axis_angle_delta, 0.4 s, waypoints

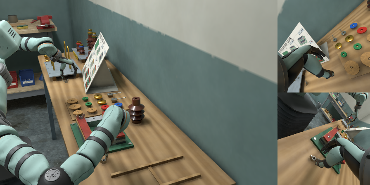R 467 -230 853, 0 0 -100, -16 99 0, 33, tips 12 17 105, 18 62 105, 4 62 106. L 453 364 951, 0 0 -100, -97 -25 0, 53, tips 13 -7 104, 17 -72 105, 3 -72 105. Base. Camera 250 -1147 1493, 34 85 -40, 93 -37 -2

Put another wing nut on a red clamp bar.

right position: -0.6 -0.1 -4.0; rotation: -0.04 0.05 -1.00 2.7; gripper: 3.3; thumb: 0.0 0.0 0.0; index: 0.0 0.0 0.0; middle: 0.0 0.0 0.0
left position: 0.0 0.0 0.0; gripper: 5.3; thumb: 0.0 0.0 0.0; index: 0.0 0.0 0.0; middle: 0.0 0.0 0.0
base: 0.0 0.0 0.0
